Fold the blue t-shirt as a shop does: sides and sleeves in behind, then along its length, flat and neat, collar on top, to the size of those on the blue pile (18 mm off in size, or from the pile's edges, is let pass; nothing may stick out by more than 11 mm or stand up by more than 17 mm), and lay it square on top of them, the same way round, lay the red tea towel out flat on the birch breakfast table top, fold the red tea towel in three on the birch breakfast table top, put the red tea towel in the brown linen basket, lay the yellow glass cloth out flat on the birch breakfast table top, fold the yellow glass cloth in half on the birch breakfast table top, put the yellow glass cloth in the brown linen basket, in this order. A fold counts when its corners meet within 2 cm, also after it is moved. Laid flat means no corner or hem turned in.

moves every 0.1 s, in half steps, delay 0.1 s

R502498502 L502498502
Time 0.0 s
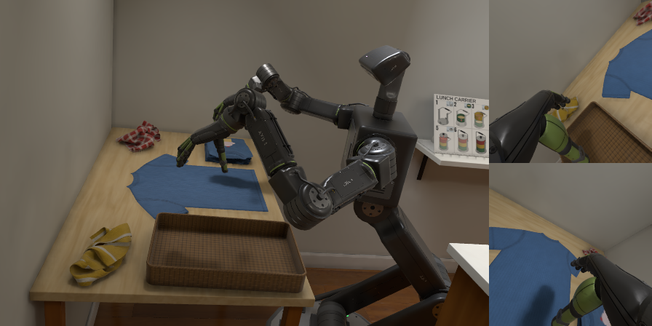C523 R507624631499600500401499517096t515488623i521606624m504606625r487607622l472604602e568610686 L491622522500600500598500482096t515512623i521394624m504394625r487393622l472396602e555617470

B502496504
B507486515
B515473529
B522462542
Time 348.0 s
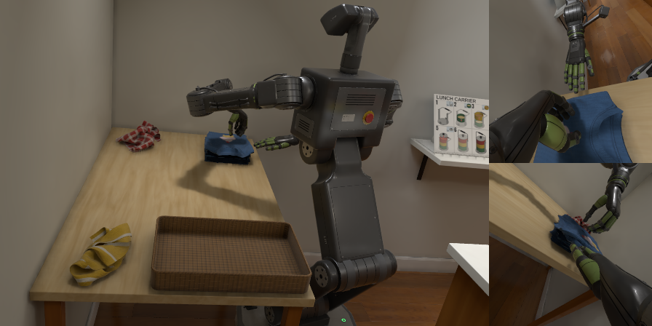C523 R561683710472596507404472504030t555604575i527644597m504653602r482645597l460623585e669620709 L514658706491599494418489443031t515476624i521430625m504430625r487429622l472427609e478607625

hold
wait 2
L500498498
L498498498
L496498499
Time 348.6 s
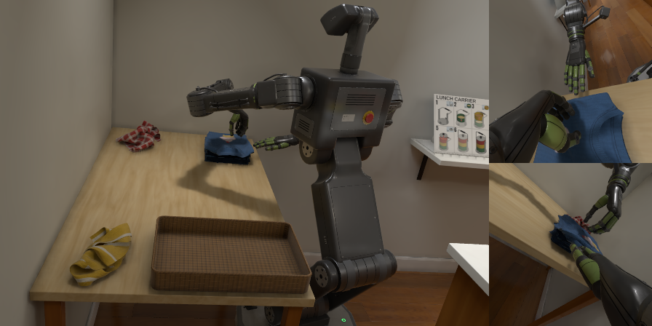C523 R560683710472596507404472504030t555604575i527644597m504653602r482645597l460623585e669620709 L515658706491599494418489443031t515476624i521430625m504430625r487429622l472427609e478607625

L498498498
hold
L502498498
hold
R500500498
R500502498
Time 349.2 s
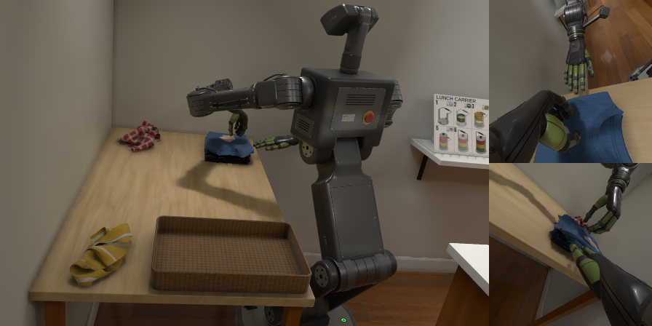C523 R560683710472596507404472504030t555604575i527644597m504653602r482645597l460623585e669620709 L514658706491599494418489443031t515476624i521430625m504430625r487429622l472427609e478607625

R498504498
R494504499
R492504497
R489502496
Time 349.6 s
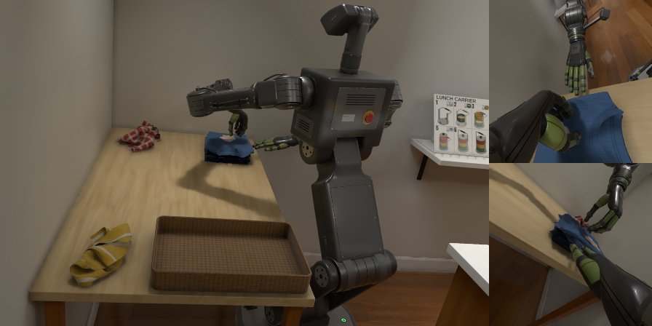C523 R559684710472596507404472504030t555604575i527644597m504653602r482645597l460623585e668621709 L514658706491599494418489443031t515476624i521430625m504430625r487429622l472427609e478607625

R489500496
R488498498
R488498498
R490498497
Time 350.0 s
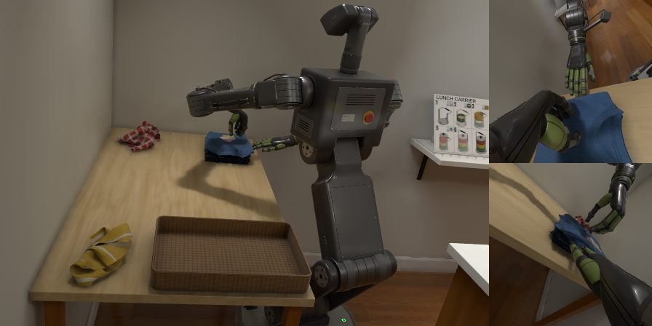C523 R557684710472596507404472504030t555604575i527644597m504653602r482645597l460623585e666622709 L514658706491599494418489443031t515476624i521430625m504430625r487429622l472427609e478607625

R494498499
R496498499
hold
hold
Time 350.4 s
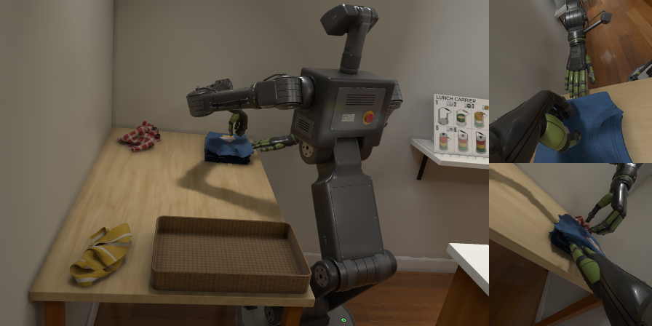C523 R555684710472596507404472504030t555604575i527644597m504653602r482645597l460623585e664623709 L514658706491599494418489443031t515476624i521430625m504430625r487429622l472427609e478607625

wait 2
L506498499
L512498498
L518500499
L522502499
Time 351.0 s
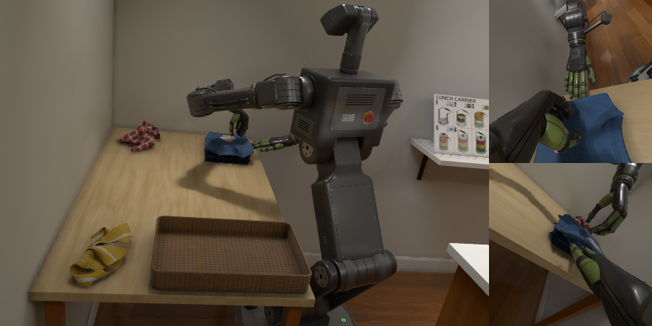C523 R555684710472596507404472504030t555604575i527644597m504653602r482645597l460623585e664623709 L516658706491599494418489443031t515476624i521430625m504430625r487429622l472427609e478607625

L522504499
L522508499
L516512500
L512516498
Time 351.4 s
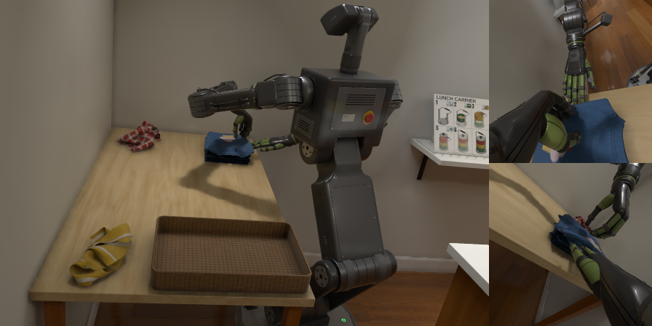C523 R555684710472596507404472504030t555604575i527644597m504653602r482645597l460623585e664623709 L520660706491599494418489443031t515476624i521430625m504430625r487429622l472427609e479608626

L506520499
L504520499
L500520498
L498520498
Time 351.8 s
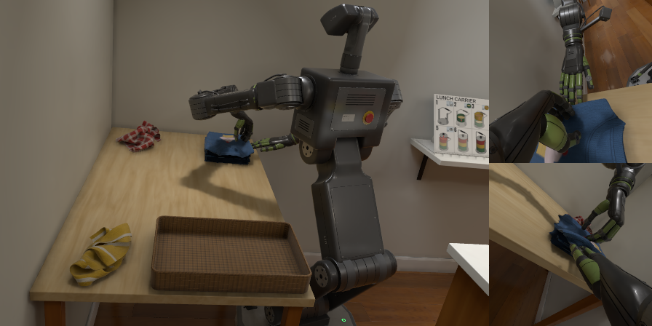C523 R555684710472596507404472504030t555604575i527644597m504653602r482645597l460623585e664623709 L521664706491599494418489443031t515476624i521430625m504430625r487429622l472427609e480610627

L496516499
L496512499
L497508496
L497504496
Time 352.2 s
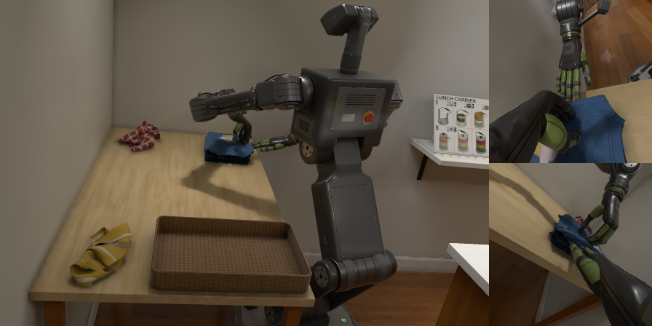C523 R555684710472596507404472504030t555604575i527644597m504653602r482645597l460623585e664623709 L520668706491599494418489443031t515476624i521430625m504430625r487429622l472427609e481612626

L498502498
hold
hold
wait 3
L504496497
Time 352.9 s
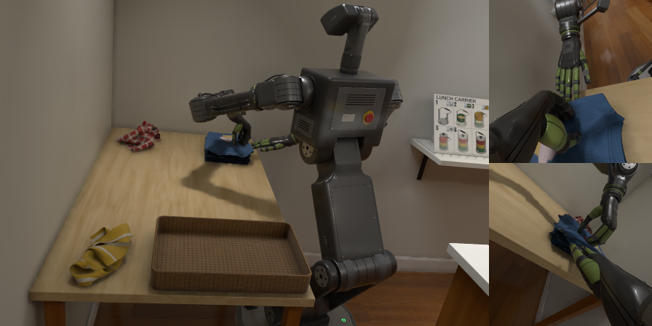C523 R555684710472596507404472504030t555604575i527644597m504653602r482645597l460623585e664623709 L520669706491599494418489443031t515476624i521430625m504430625r487429622l472427609e481613626

hold
hold
hold
R506498497 L500496500
R510498499 L500492500
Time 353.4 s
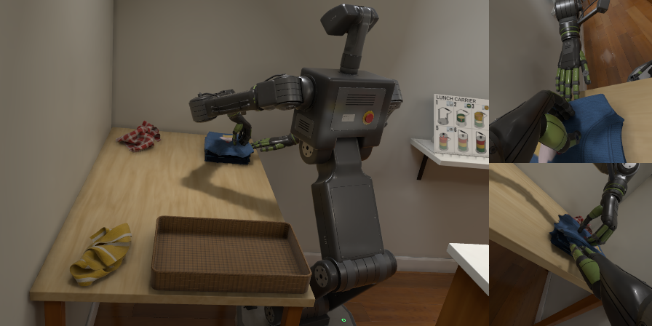C523 R555684710472596507404472504030t555604575i527644597m504653602r482645597l460623585e664623709 L520669706491599494418489443030t515476624i521430625m504430625r487429622l472427609e481612626

R516496500 L502488500
R520496501 L502484498
R521496503 L502484498
R520496501 L500484498
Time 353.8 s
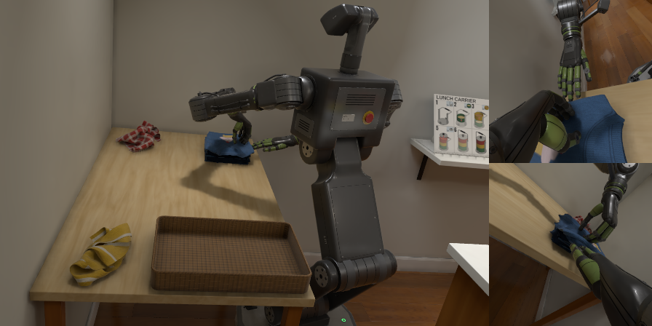C523 R558684710472596507404472504030t555604575i527644597m504653602r482645597l460623585e667622709 L520666706491599494418489443030t515476624i521430625m504430625r487429622l472427609e480612626

R522496501 L500484498
R522496501 L500484498
R520494501 L500486498
R518492501 L498486498
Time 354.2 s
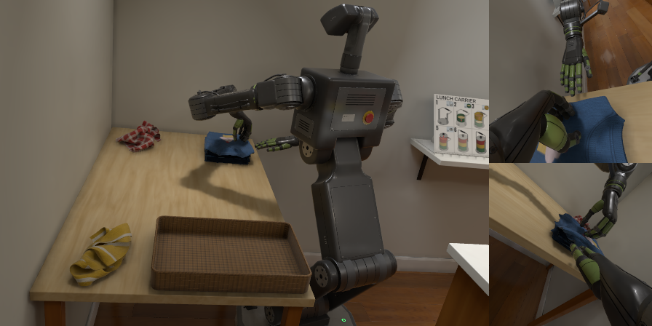C523 R563684711472596507404472504030t555604575i527644597m504653602r482645597l460623585e671620708 L520664706491599494418490443030t515476624i521430625m504430625r487429622l472427609e480611626

R518488499 L498484498
R516486500 L498484498
R512484500 L498486498
R510486501 L498488498
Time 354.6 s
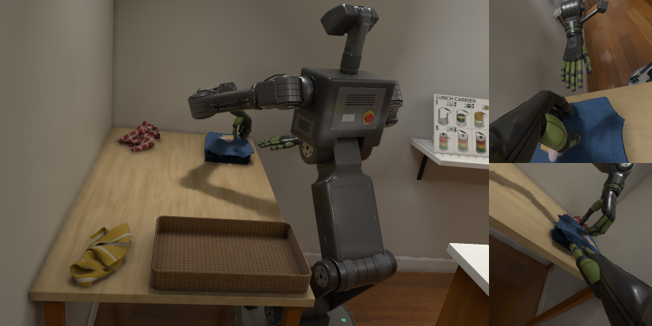C523 R566681711472596507404472504030t555604575i527644597m504653602r482645597l460623585e674618708 L519661706491599494418489443030t515476624i521430625m504430625r487429622l472427609e479610626

R506488499 L498490498
R504492497
R502494498 L500496498
hold
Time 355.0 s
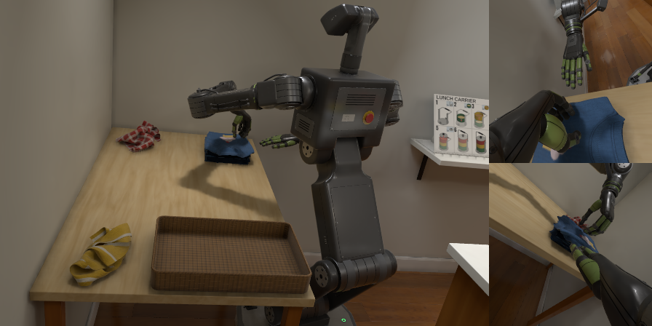C523 R567680711472596507404472504030t555604575i527644597m504653602r482645597l460623585e676616709 L518660706491599494418489443030t515476624i521430625m504430625r487429622l472427609e479609626

hold
hold
L500502498
L499506496
L497510496
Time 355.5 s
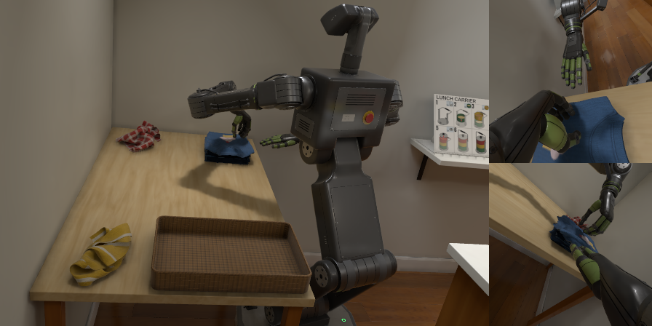C523 R567679711472596507404472504030t555604575i527644597m504653602r482645597l460623585e676616709 L518660706491599494418489443030t515476624i521430625m504430625r487429622l472427609e479609626

L496510499
L496512499
L498514498e500500502
L498514498
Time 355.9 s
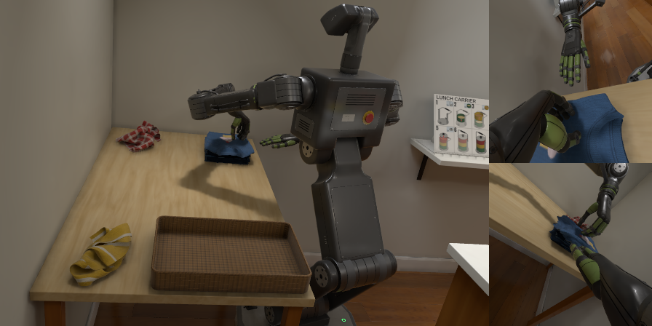C523 R567679711472596507404472504030t555604575i527644597m504653602r482645597l460623585e676616709 L517663706491599494418489443030t515476624i521430625m504430625r487429622l472427609e479610625

L498514498
R502498500 L500514498
L502514498
L502514498
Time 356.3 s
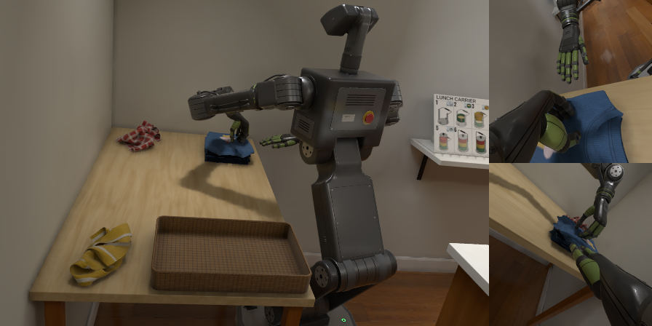C523 R567679711472596507404472504030t555604575i527644597m504653602r482645597l460623585e676616709 L517666706491599494418489443030t515476624i521430625m504430625r487429622l472427609e479611625

L502514498
L508508499
L514502500
L514498500
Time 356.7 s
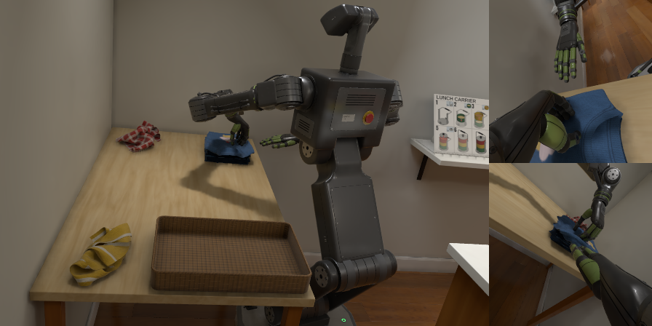C523 R567679711472596507404472504030t555604575i527644597m504653602r482645597l460623585e676616709 L518669706491599494418489443031t515476624i521430625m504430625r487429622l472427609e480612625

L512498500
L510498501
L508498499
hold
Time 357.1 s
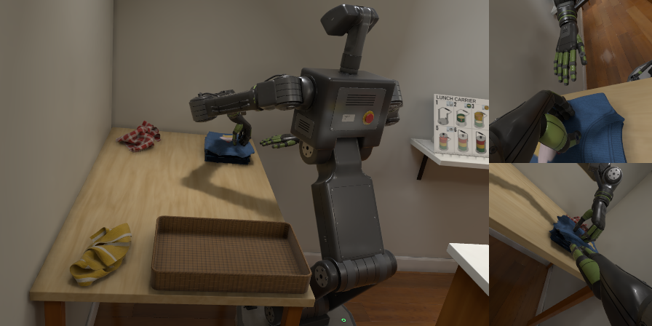C523 R567679711472596507404472504030t555604575i527644597m504653602r482645597l460623585e676616709 L520669706491599494418489443031t515476624i521430625m504430625r487429622l472427609e481612626

hold
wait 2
L497478496t500506500i500495500m500494500r500495500l500495500
L495458493
L497446482504494497500
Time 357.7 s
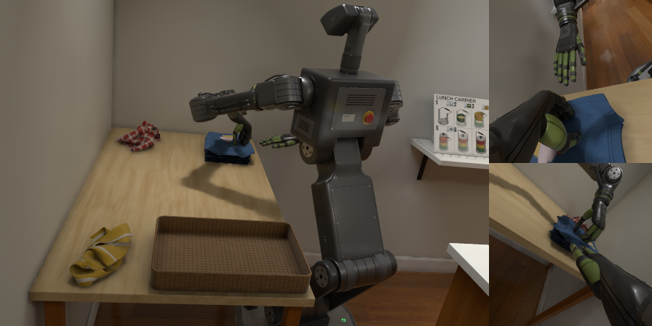C523 R567679711472596507404472504030t555604575i527644597m504653602r482645597l460623585e676616709 L520668706491599494418489443032t515476624i521430625m504430625r487428622l472427609e480612626

L500448472505486493500
L502462469506480489500
L504480471508476487500
L506492473510472486500
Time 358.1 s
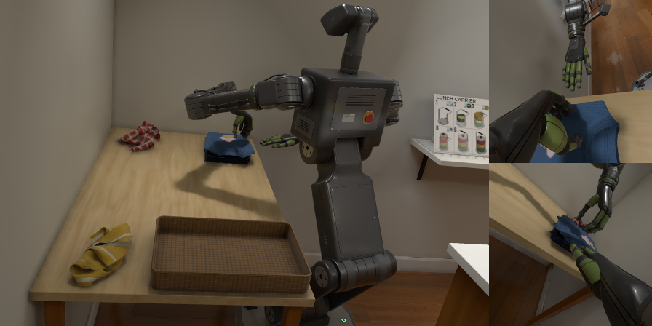C523 R567679711472596507404472504030t555604575i527644597m504653602r482645597l460623585e676616709 L520658702496600497423495436042t515481624i521425625m504425625r487424622l472422609e476609619

L506494475512472488500
L506494475512474488500
L506496475512474488500
L508498475513472490500
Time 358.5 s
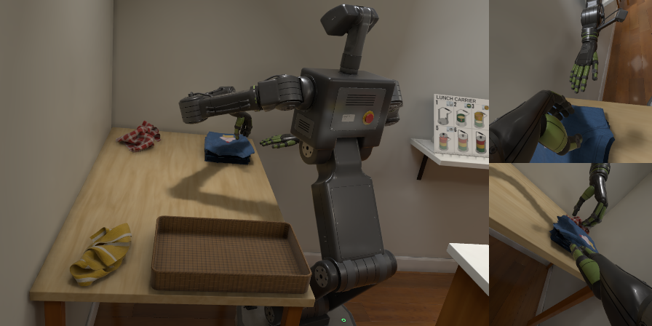C523 R567679711472596507404472504030t555604575i527644597m504653602r482645597l460623585e676616709 L521657697504600504436506424042t515481624i521425625m504425625r487424622l472422609e474609607

L510498474515472492500
L512500474515474494500
L513502476515474494500
L515504478517474493500
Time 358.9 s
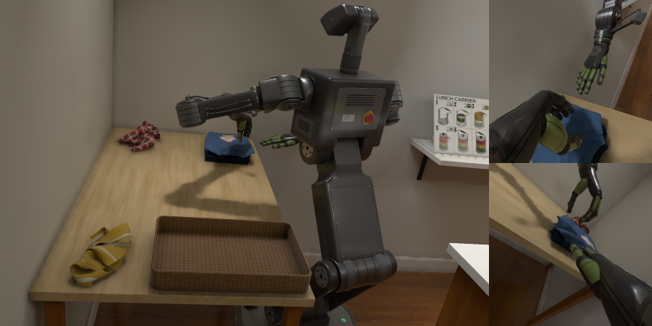C523 R567679711472596507404472504030t555604575i527644597m504653602r482645597l460623585e676616709 L523656692510598516453519413042t515481624i521425625m504425625r487424622l472422609e473609595

L517504477517474493500
L517504479517474493500
L517506479517474493500
L517506481517474493500
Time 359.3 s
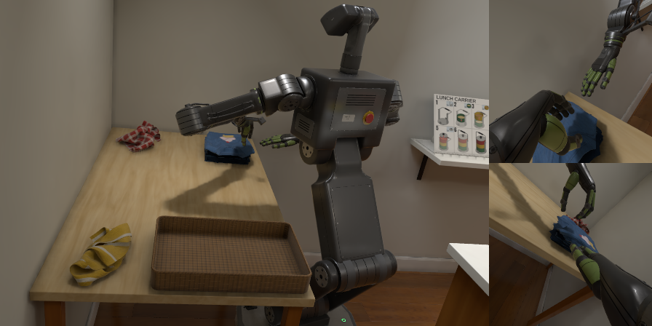C523 R567679711472596507404472504030t555604575i527644597m504653602r482645597l460623585e676616709 L526657688510594531474533409042t515481624i521425625m504425625r487424622l472422609e475614585

L518506485519476495500
L520510487522476497500e545558463
L521514489522476499500e557564459
L521516491522476499500
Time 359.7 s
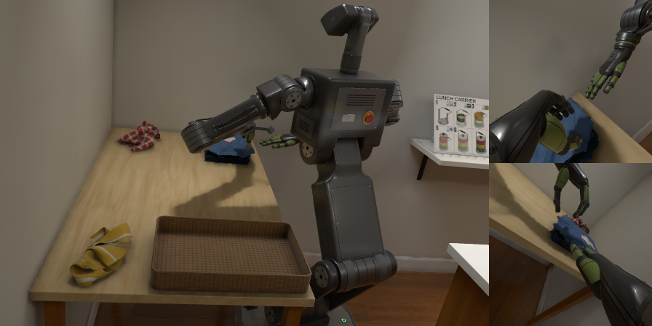C523 R567679711472596507404472504030t555604575i527644597m504653602r482645597l460623585e676616709 L530659685508589546493546412042t515481624i521425625m504425625r487424622l472422609e483624577

L519522491522478501500
L514530498517482504500
L511534506512488502500
L505526518506494501500
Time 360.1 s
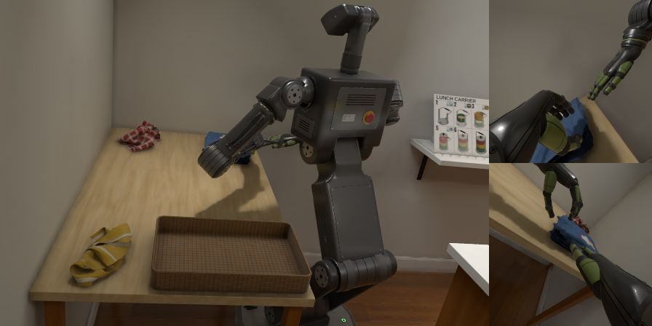C523 R567679711472596507404472504030t555604575i527644597m504653602r482645597l460623585e676616709 L533663684501581558506558419042t515481624i521425625m504425625r487424622l472422609e499639568

L499516520
L498506514
hold
hold
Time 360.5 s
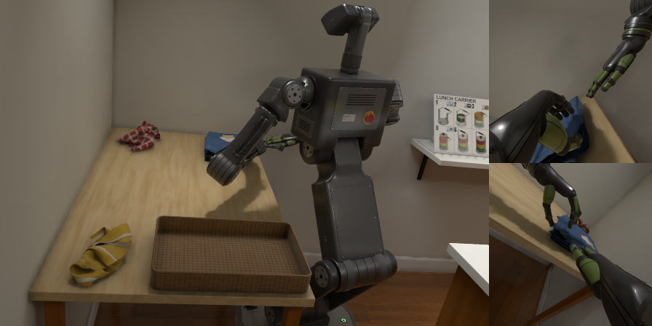C523 R567679711472596507404472504030t555604575i527644597m504653602r482645597l460623585e676616709 L534668687497579561509561421042t515481624i521425625m504425625r487424622l472422609e505643569

hold
L500498502t500511500i500489500m500490500r500490500l501492501
L501500506
L501500510t500509500
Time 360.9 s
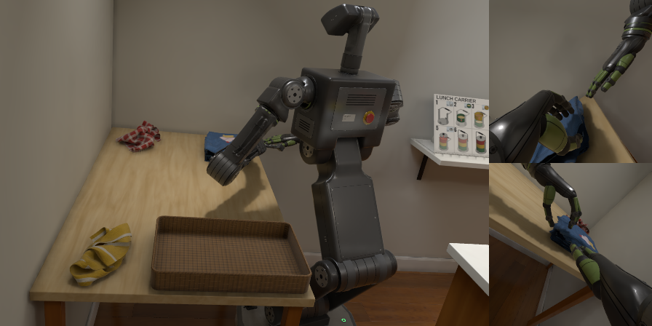C523 R567679711472596507404472504030t555604575i527644597m504653602r482645597l460623585e676616709 L534668688498579561509561421045t515483624i521424625m504423625r487423622l472420609e505644569

L502498512l500496499
L502498514
L502498512
L500498512
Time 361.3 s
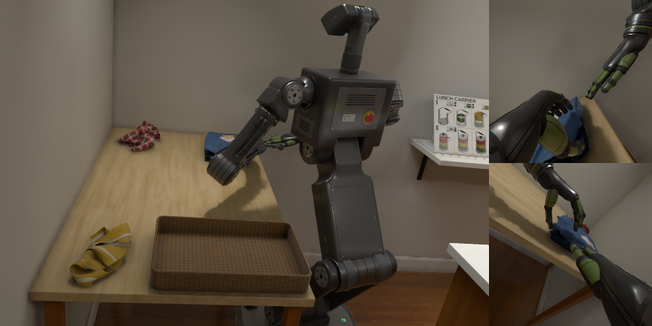C523 R567679711472596507404472504030t555604575i527644597m504653602r482645597l460623585e676616709 L534668691497579561508561421063t515492624i521415625m504415625r487414622l473412609e505645572

L500498512
L500498514
L498498514
L498498512
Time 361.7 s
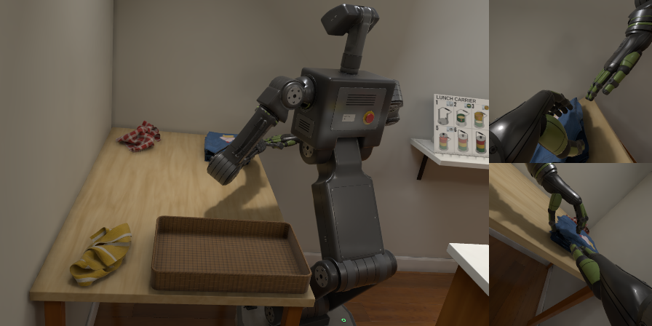C523 R567679711472596507404472504030t555604575i527644597m504653602r482645597l460623585e676616709 L534668693498579561509561421063t515492624i521415625m504415625r487414622l473412609e505646575

L500498512
L500496512
L498494512
L497492510
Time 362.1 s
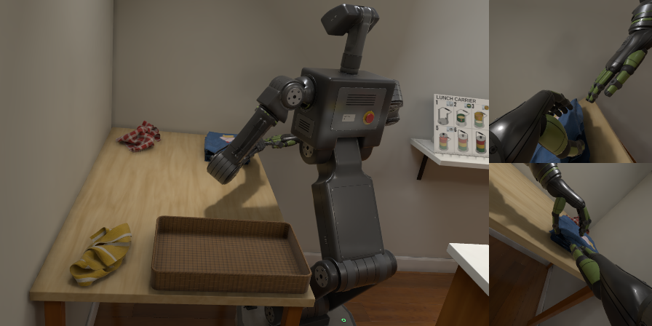C523 R567679711472596507404472504030t555604575i527644597m504653602r482645597l460623585e676616709 L533668697498579561508561421063t515492624i521415625m504415625r487414622l473412609e505647578

L497490510
L497490508
L497488507
L499488506
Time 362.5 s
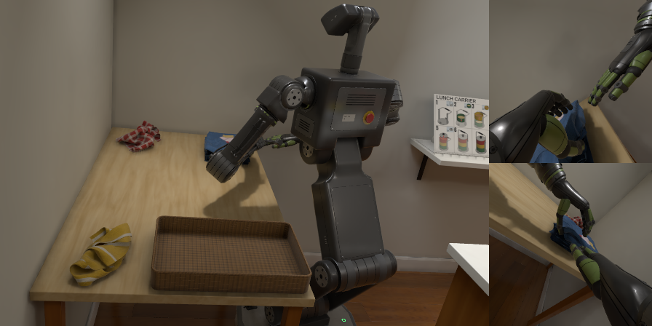C523 R567679711472596507404472504030t555604575i527644597m504653602r482645597l460623585e676616709 L533667700498579561508561421063t515492624i521415625m504415625r487414622l473412609e504647581

L501488504
L500490502
L500492500
L500496500
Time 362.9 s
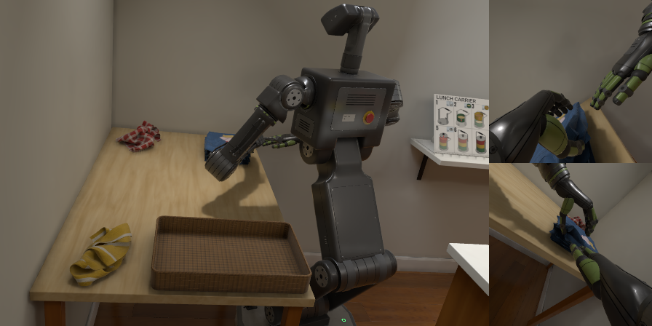C523 R567679711472596507404472504030t555604575i527644597m504653602r482645597l460623585e676616709 L532665701498579561508561421063t515492624i521415625m504415625r487414622l473412609e503646583

hold
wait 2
L499498496t500493500i500506500m500505500r500505500l500506500
L499498494
L497498492
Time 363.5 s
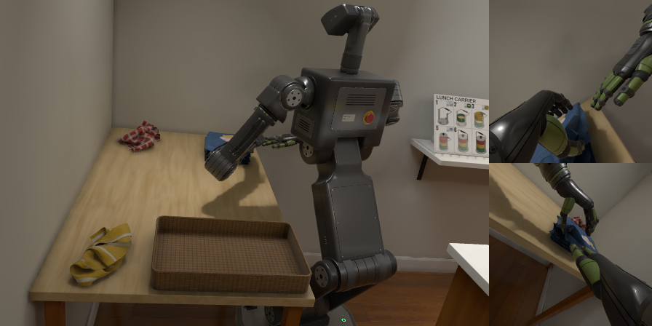C523 R567679711472596507404472504030t555604575i527644597m504653602r482645597l460623585e676616709 L532664701498579561508561421063t515492624i521415625m504415625r487414622l473412609e502646583

L497498492t500496500i500505500m500505500r500505500l500505500
L499500492t500496500i500505500m500505500r500505500l500505500
L499500492i500505500r500505500l500505500
L497498492t500496500i500504500m500504500r500506500l500505500e495496495
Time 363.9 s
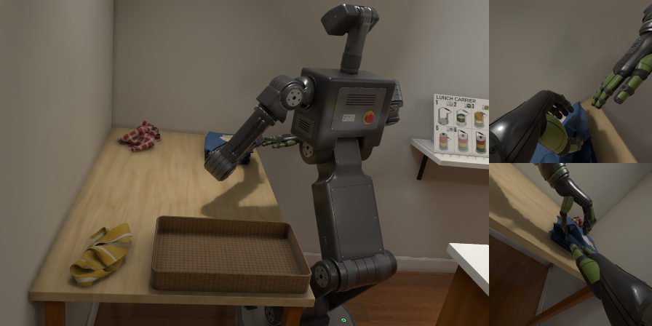C523 R567679711472596507404472504030t555604575i527644597m504653602r482645597l460623585e676616709 L532665700498579561508561421047t515484624i521423625m504422625r487422622l473421609e502646581

L497498492t500497500i500504500m500504500r500506500l500505500e493496497
L499498494t500496500i500504500m500504500r500506500l500505500e495496497
L499500494t500496500i500504500m500504500r500506500l500505500e499498494
L499500492t500496500i500504500m500504500r500506500l500505500e501498494
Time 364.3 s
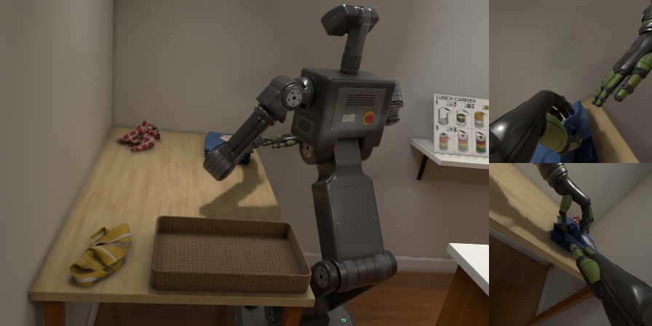C523 R567679711472596507404472504030t555604575i527644597m504653602r482645597l460623585e676616709 L531665699498579561508561421039t515481624i521427625m504426625r487428622l473426609e501645580

L501502492t500496500i500504500m500504500r500506500l500505500e501500494
L501502494t500496500i500504500m500504500r500506500l500505500e501500496
L501502494t499496500i500504500m500504500r500506500l500505500e503500495
L501502494t499496500i500504500m500504500r500506500l500505500e503500493
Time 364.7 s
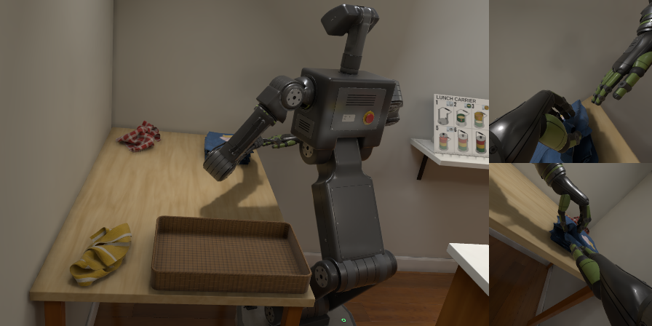C523 R567679711472596507404472504030t555604575i527644597m504653602r482645597l460623585e676616709 L531665697498579561508561421029t516476624i521433625m504432625r487436622l473433609e501645579

L501502494t500496500i500504500m500504500r500506500l500505500e503500493
L501502494t500496500i500504500m500504500r500506500l500505500e503500493
L501502494t500495500i500504500m500504500r500506499l500505500e501500494
L503502493t500495500i500504500m500504500r500506499l500505500e501500494
